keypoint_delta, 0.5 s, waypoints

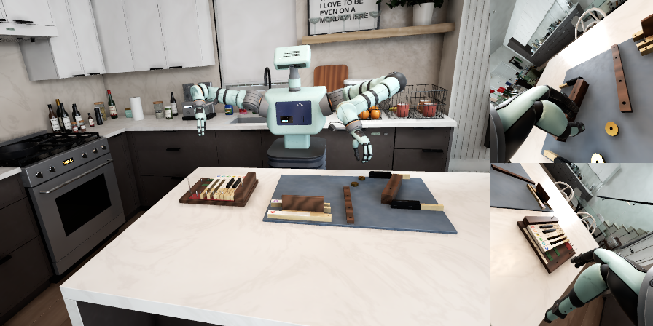R -227 329 1464, 0 100 0, -3 0 -100, 81, tips 13 -10 103, 20 89 104, 5 90 105. L 425 417 1158, 1 100 -3, -45 3 89, 18, tips 13 -24 105, 20 -55 106, 5 -55 106. Base. Camera 1450, -3 33 95, 100 8 0

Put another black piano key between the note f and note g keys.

R501500500499499500499499500t500500499i500500500m500500500 L609522544521499513474501497t500500500i500500500m500500500 B500500500
